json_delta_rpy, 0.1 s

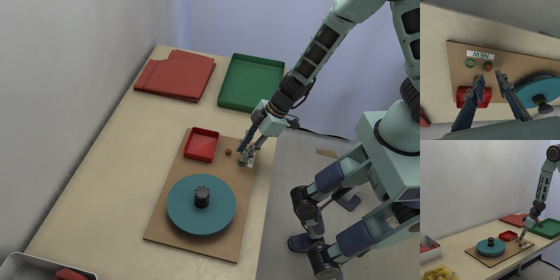R 448 -89 74, 39 6 -92, -14 99 0, 31. Base. Camera 664 577 900, -10 -65 -75, -99 10 5

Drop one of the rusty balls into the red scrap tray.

{"arm": {"position": {"x": 0.2, "y": -0.4, "z": -5.9}}}
